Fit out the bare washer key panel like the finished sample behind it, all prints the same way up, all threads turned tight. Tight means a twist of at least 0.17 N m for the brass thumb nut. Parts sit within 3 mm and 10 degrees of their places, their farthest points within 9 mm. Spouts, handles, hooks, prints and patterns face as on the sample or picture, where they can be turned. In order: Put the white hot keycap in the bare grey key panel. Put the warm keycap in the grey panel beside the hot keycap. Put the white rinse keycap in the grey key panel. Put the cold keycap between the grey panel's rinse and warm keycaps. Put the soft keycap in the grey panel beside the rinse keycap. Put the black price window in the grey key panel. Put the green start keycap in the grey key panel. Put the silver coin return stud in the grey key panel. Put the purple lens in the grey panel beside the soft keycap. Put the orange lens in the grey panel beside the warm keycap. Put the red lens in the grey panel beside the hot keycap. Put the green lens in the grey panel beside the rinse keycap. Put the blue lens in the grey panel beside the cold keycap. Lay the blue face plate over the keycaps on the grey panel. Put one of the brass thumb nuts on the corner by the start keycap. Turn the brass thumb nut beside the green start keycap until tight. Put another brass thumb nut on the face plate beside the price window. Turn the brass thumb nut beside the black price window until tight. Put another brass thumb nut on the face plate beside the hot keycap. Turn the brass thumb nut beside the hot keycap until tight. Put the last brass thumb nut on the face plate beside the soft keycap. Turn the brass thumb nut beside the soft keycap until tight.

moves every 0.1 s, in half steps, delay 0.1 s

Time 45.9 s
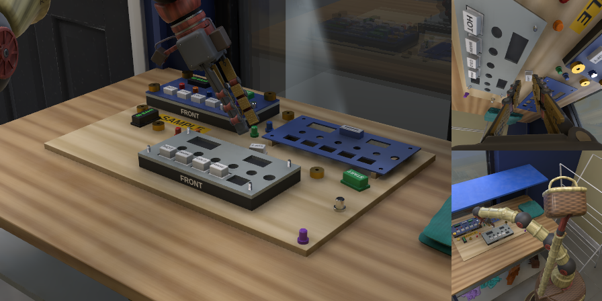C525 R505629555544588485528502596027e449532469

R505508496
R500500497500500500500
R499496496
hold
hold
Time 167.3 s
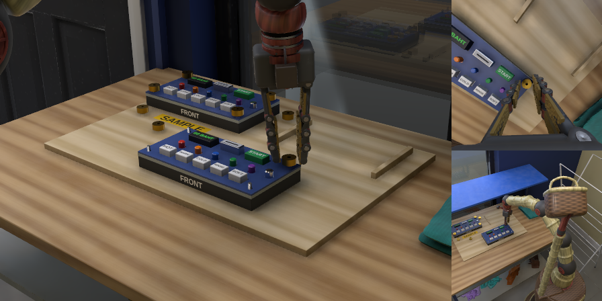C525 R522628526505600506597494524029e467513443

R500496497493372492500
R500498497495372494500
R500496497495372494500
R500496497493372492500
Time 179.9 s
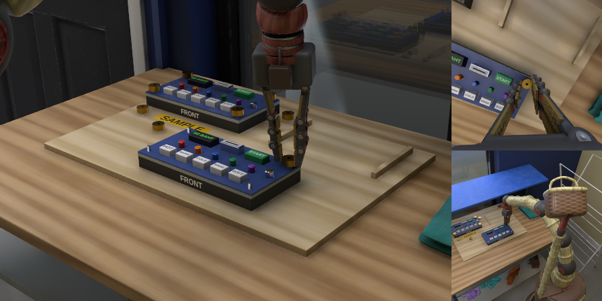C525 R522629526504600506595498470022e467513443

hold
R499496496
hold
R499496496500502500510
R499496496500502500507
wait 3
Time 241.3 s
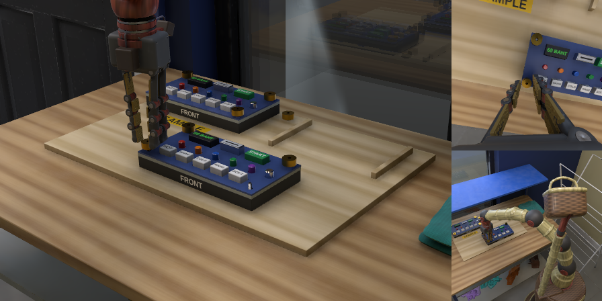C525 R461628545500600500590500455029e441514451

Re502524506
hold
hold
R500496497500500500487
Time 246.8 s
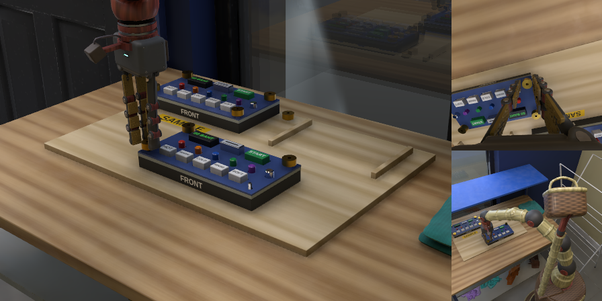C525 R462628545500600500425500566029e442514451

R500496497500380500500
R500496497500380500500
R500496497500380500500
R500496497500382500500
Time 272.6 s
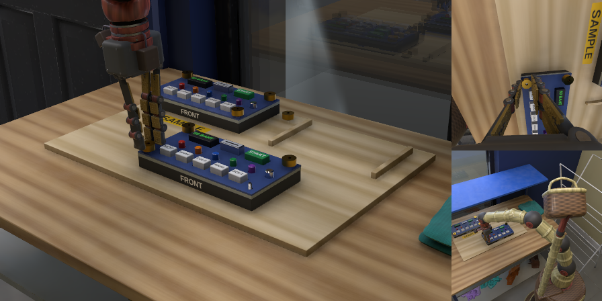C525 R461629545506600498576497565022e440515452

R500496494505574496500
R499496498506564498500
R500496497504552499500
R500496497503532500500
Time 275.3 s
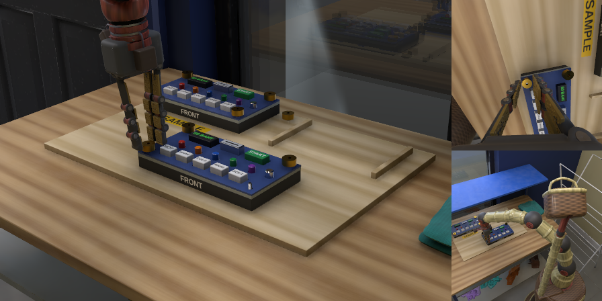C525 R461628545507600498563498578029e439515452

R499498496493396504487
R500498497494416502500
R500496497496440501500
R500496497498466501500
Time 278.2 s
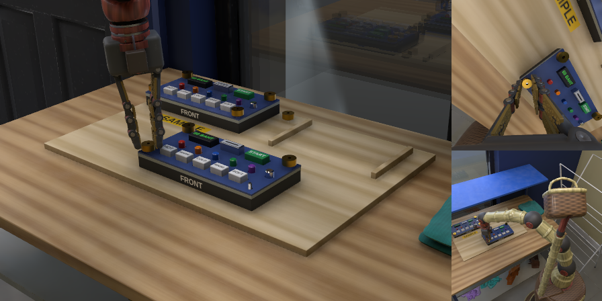C525 R461629545506600497597495524023e440515452

hold
hold
Re500514503
R502492499502500499500
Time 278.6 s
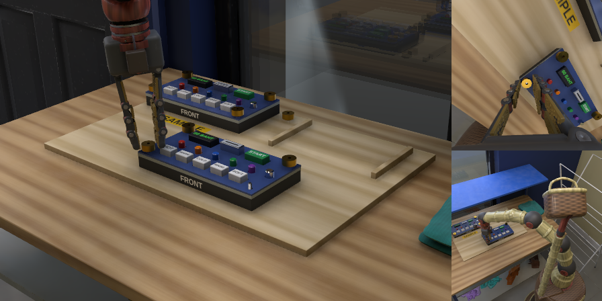C525 R461629545506600497597494524029e440516452

R504484499503500500500
R520478511510498502500
R546476526521496506500
R570482538529492509508
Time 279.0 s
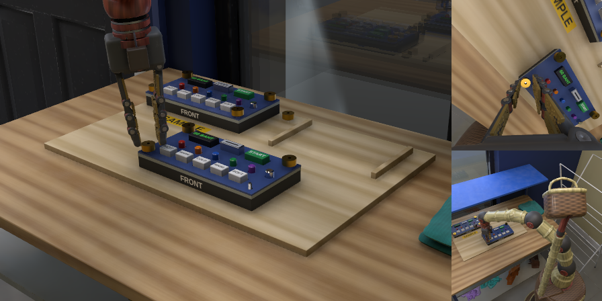C525 R464626547506600502597494524029e442515450

R578488541535492510500
R576494542536492508500
R573496542536494508500
R574496539536494508500
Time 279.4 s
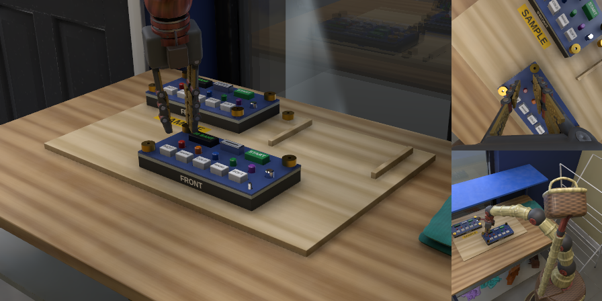C525 R479625555498597524596495528036e450515447

R575498541536494508500
R578498541539494509500
R579500543539494509500
R583500544539494509500
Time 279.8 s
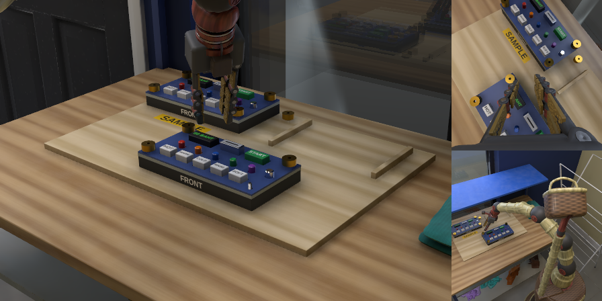C525 R494625564491588547595494530037e460520446

R587500549536492508500
R591502553535492510500
R594504556533492511500
R588506556525492510500
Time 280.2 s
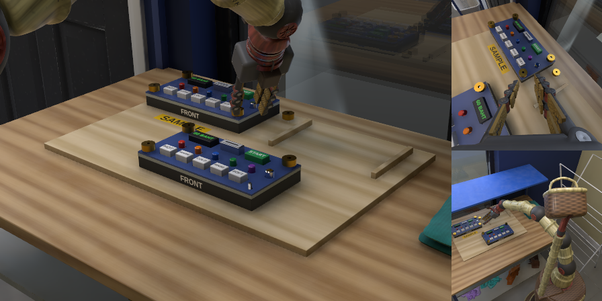C525 R512626575482574565594492534037e473533450

R574508552513492509500
R562510550504492507500
R544514541492492507500
R526514533481494503500
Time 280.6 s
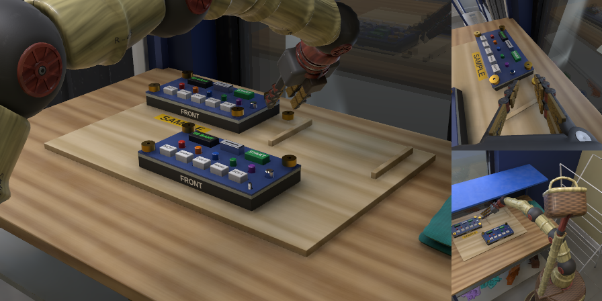C525 R526628586474568568592496539037e485551460

R510512523473496497500
R499508514472500489500
R494506508475502487500
R494502502482502489500
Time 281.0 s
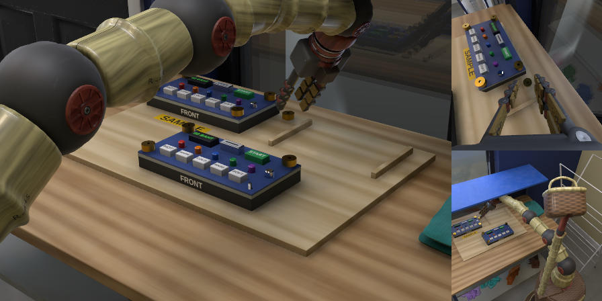C525 R528632591474580554591501542037e486561468

R497500500489502494500
R500498497
R499496496499500498500
hold
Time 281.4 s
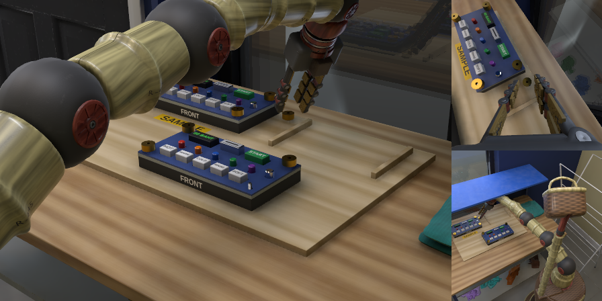C525 R528633592478585548591500541037e486564471

hold
R494508502
R491516511501502502500
R491522513
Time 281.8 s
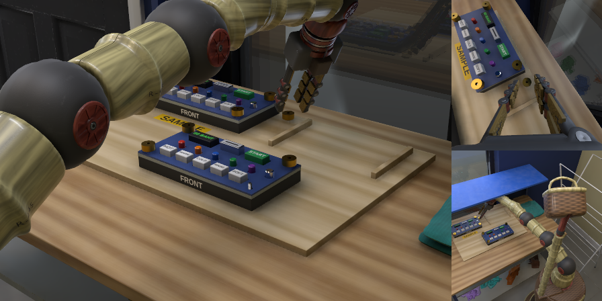C525 R528633593478585548591500541037e486567472

R494512508502502499500
hold
R495494494
hold
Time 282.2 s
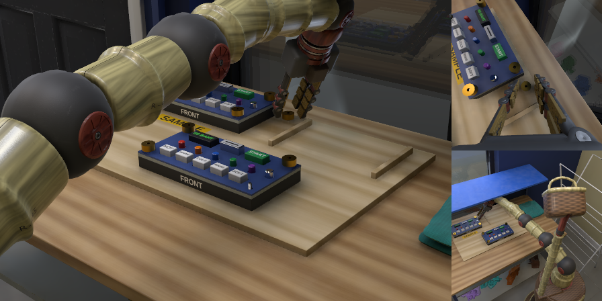C525 R527636595479585549592500540037e485569473

R495498494500500500479
hold
R498496494
hold
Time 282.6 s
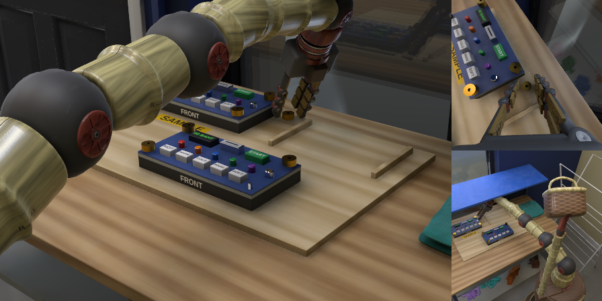C525 R527637595479585549592500540037e485569473

hold
hold
hold
hold
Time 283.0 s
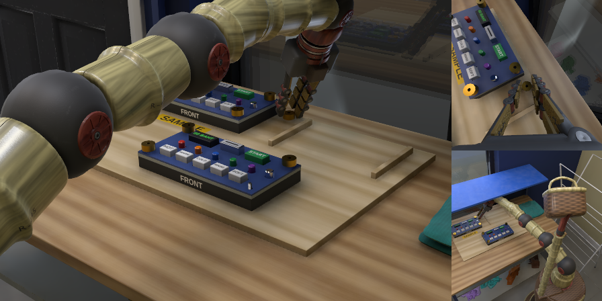C525 R527636595479585549592500540023e485570473

R495496494500500500493
hold
R496496493501500502500
R498492491505500503500
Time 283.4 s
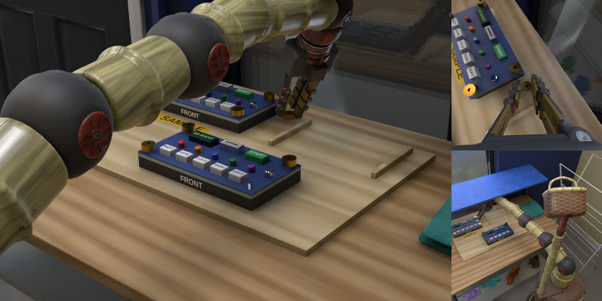C525 R527636595479585548592500540022e485570473

R499488493511498506500
R498482491518498511500
R498476489525498513500
R496468474529500512500
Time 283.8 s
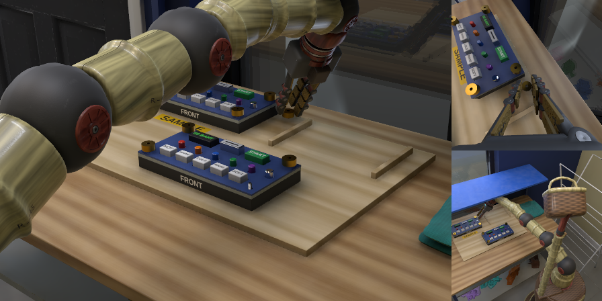C525 R527635595474579555591502541022e487564469

R492462460530502511500
R483462438523504509500
R476468415512502505500
R472474397503502500500
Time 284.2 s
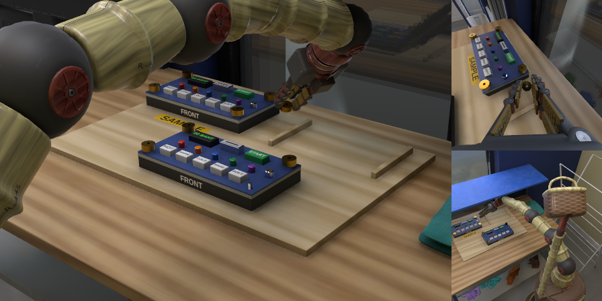C525 R525629586470566569592500539022e484547456

R470482389496502498500
R469486387490502498500
R467490388486500496500
R468490390483500496500
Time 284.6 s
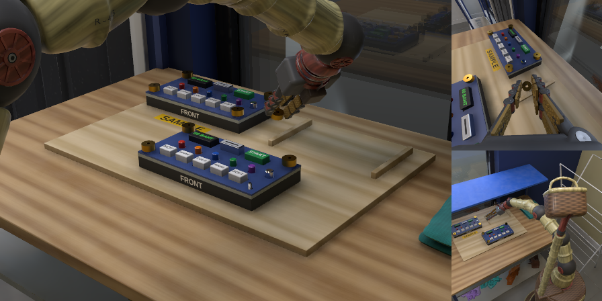C525 R519626564473567569593500537022e477530442

R467490388482500494500
R467488388482502494500
R467488388482502494500
R470488389482502494500
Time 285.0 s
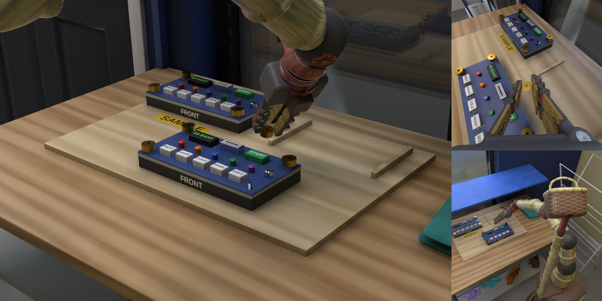C525 R513625542477575562594500535022e469517430

R470490389480502496500
R470490391482502494500
R471490396485502495500
R475490413489502496500
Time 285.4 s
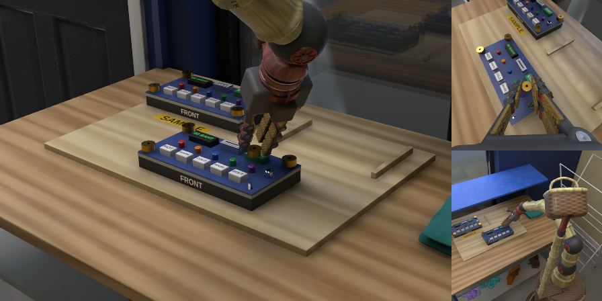C525 R507624521482582554594499533022e460507417

R483492438
R491496465
R498498486
hold
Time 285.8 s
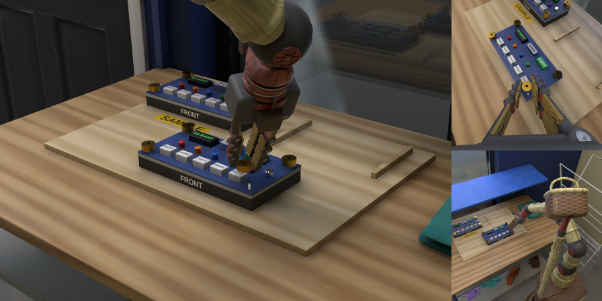C525 R504623509483584551595500532022e457504412

hold
hold
hold
R500496494
R507504483497500500500
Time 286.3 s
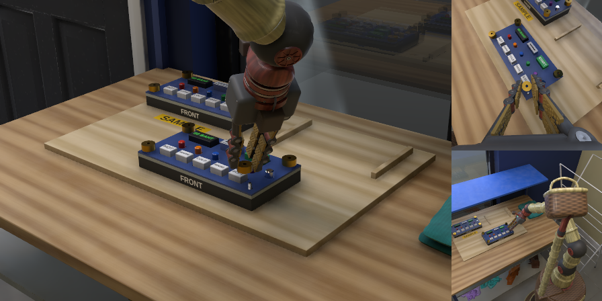C525 R504623510483584551595500532022e457504412

R512510474
R510512478497500500500
R502508487
R499504496
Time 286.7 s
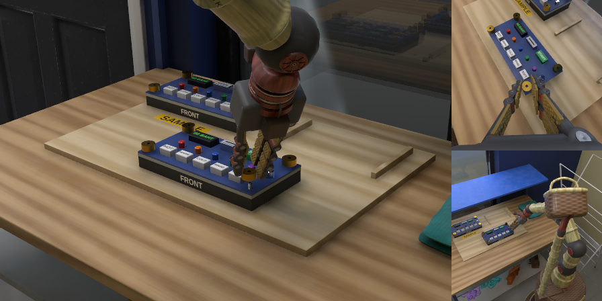C525 R506625506483585549595500532022e458504412

R499504498
R500502497
R500502497
hold
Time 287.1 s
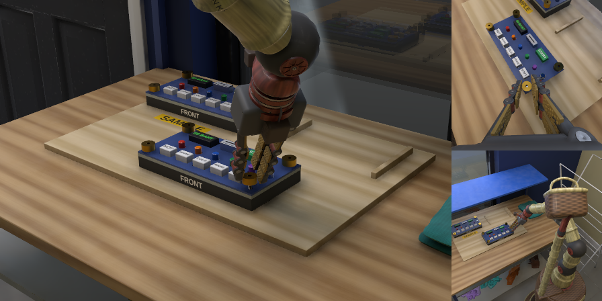C525 R506627506483585549595500532022e458505413

hold
Re508490509
hold
hold
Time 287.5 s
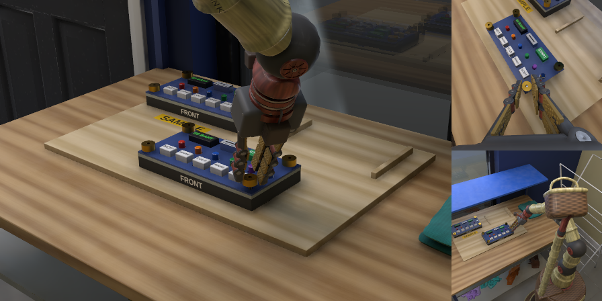C525 R506627506483585549595500532022e458504413

hold
R499498498
R499500498
R499502498
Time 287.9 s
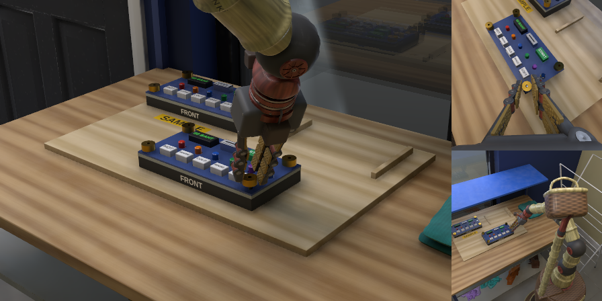C525 R506627506483585549595500532022e459504413

hold
hold
R500500497500500500510
R500500497500500500507
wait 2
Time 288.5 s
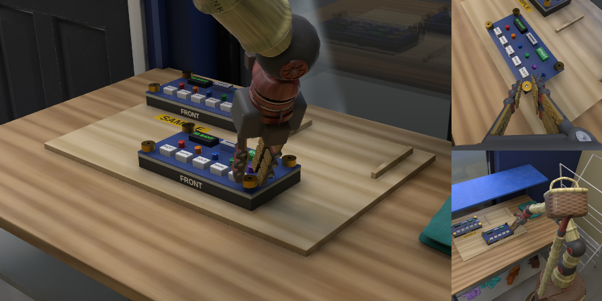C525 R506627506483585549595500532022e459505413

hold
hold
hold
hold
R499490496502500499500
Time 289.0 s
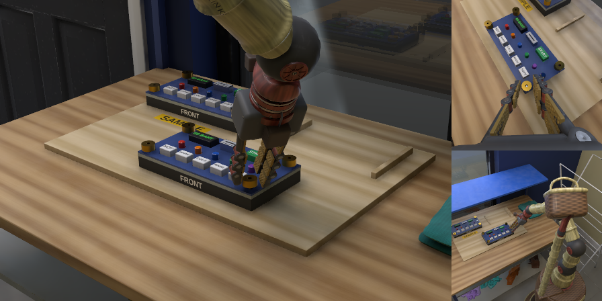C525 R506628506483586549595500532029e459505414

R499482490502498499500
R502478487502480487500
R502482490504446468500
R500488494505418454500
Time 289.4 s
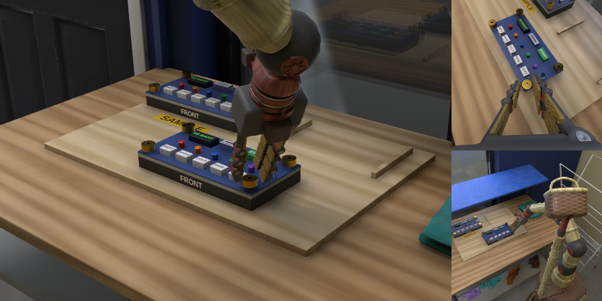C525 R506625505484586548588491547029e457504412

R499494498505406448500
R499496498505400448500
R499496498505398448500
R500494500505398451500
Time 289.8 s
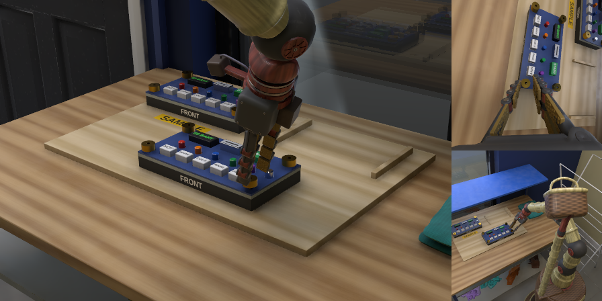C525 R506625505485590541531465589029e456505413

R500494500503396452500
R499496498503396455500
R499496498502394456500
R499496498502394459500
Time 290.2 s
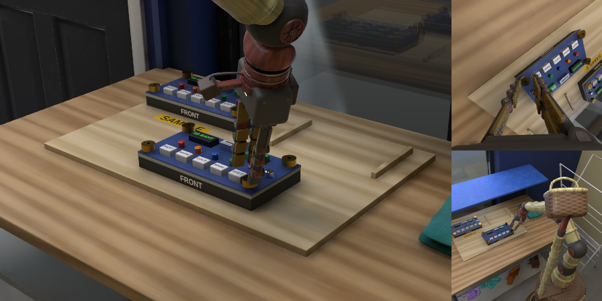C525 R506625505488594533454465582029e455506414

R500494500501392462500
R497496500500392463500
R498496501501392465500
R497496500498392467500
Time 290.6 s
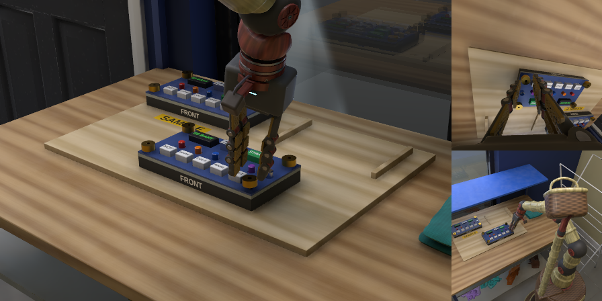C525 R506624506491596526404484525029e455507416

R499496498498390470500
R500496500496390471500
R500496500496388474500
R500496500496388477500
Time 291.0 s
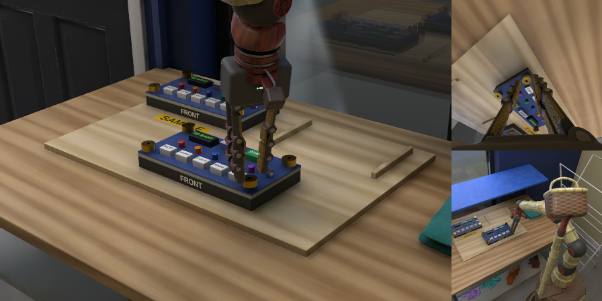C525 R506624506494598518413503451029e455508419

R499496498494388478500
R497496500494388481500
R497496500494388484500
R497498500493388485500
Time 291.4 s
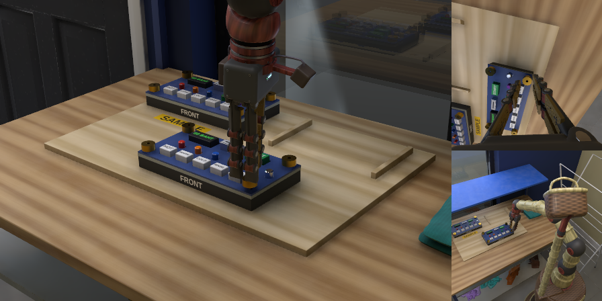C525 R505624506496599510474508404029e455509422

R500496500494386487500
R497496500491388489500
R499498498491392492500
R499502498493414495500
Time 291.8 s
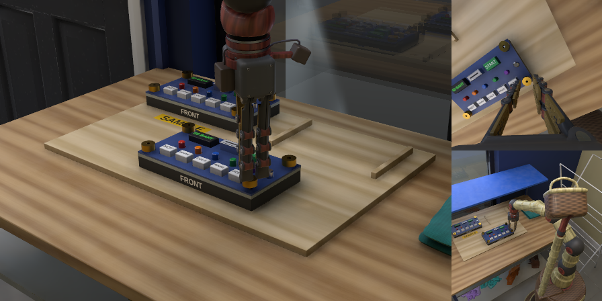C525 R505624507499600502549502413029e455510425

R499508498496448498500
R500508497499476498500
Re502516509
hold
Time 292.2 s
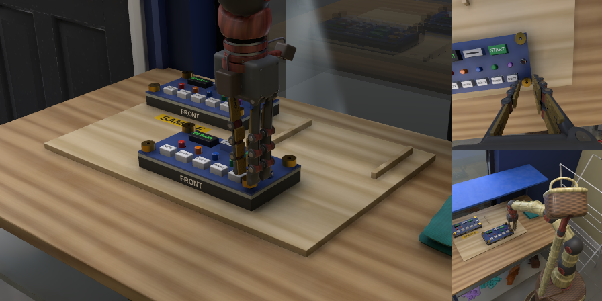C525 R505626507500600500570500428029e455511427

hold
hold
R499502498
R499506498
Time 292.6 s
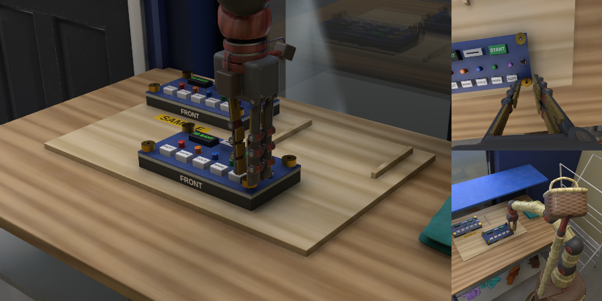C525 R505626507500600500569500428029e455511427

R499506498
R499502498
hold
R499498496500500500487
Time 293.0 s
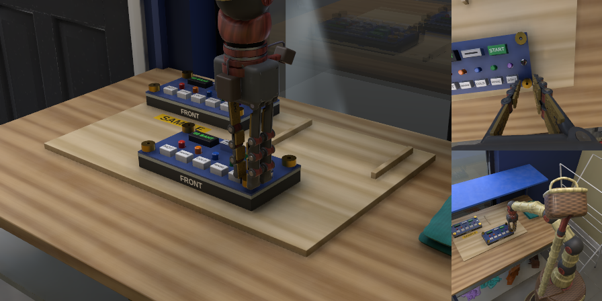C525 R505628507500600500569500428029e455512427

hold
hold
hold
hold
hold
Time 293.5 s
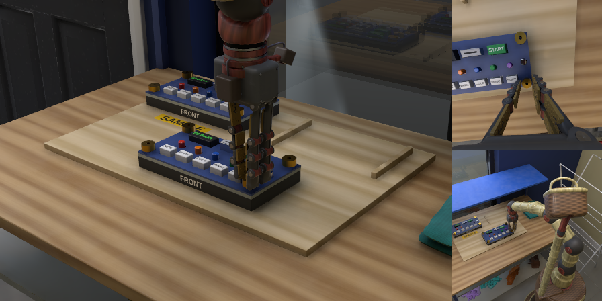C525 R505628507500600500569500428023e455512427

hold
hold
R500496497500500500492
hold
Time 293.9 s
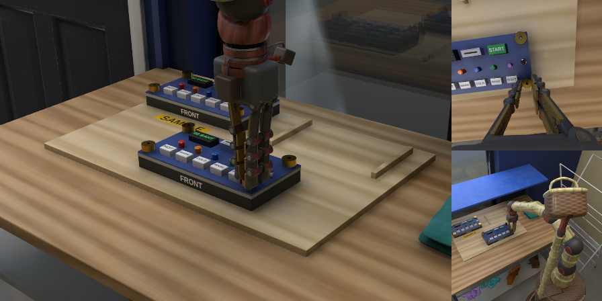C525 R505628507500600500569500428022e455512427

hold
R500498497500524500500
R500498497500550500500
R500500497500582500500
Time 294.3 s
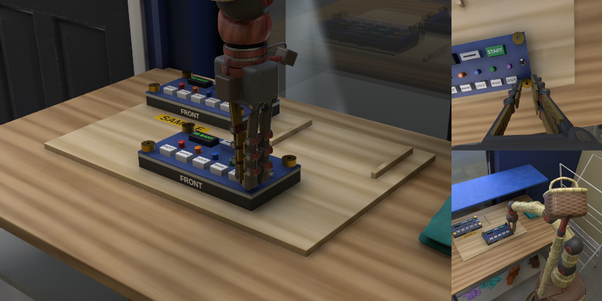C525 R505628507500600500557500418022e455512427

R500500497500604500500
R500500497500618500500
R500500497500620500500
R499500496500620500500
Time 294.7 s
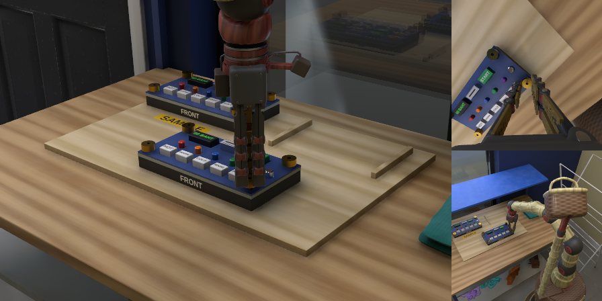C525 R505628507500600500484500401022e456511428

R499500496502620499500
R499500496502620499500
R499498496500620500500
R499498496500620500500
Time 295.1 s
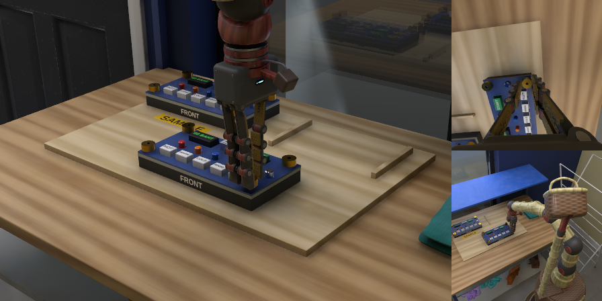C525 R505628507500600500416500445022e456511428

R499498496500620500500
R497498497500620500500
R497498497500620500500
R497498497500620500500
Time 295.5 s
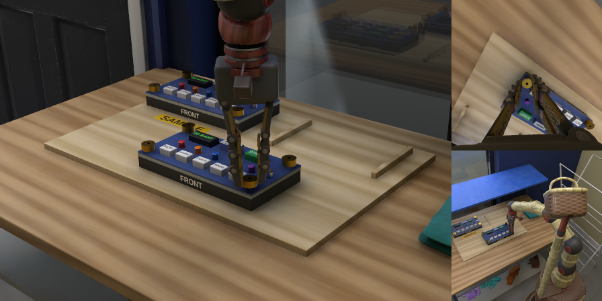C525 R505628507500600500403500525022e456511428

R497496497500620500500
R497496497502620499500
R497496497502620499500
R499496498502620499500
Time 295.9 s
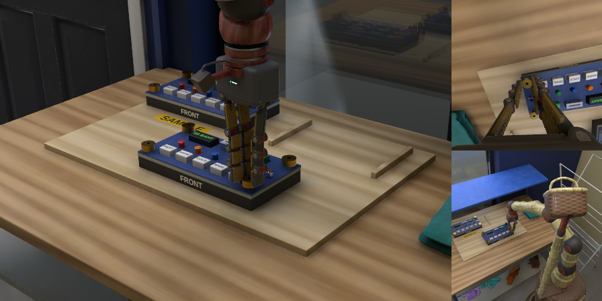C525 R505628507500600500453501588022e456510428

R499496498501620502500
R499496498503620500500
R499496498502620499500
R499496498502620499500
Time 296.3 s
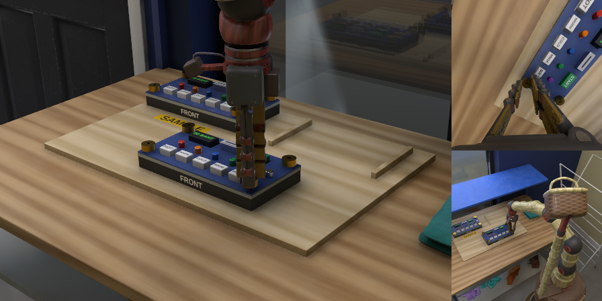C525 R505628507500600499534501594022e456510428

R499496498503620500500
R500496500503620500500
R500496500502620499500
R500496500502620499500
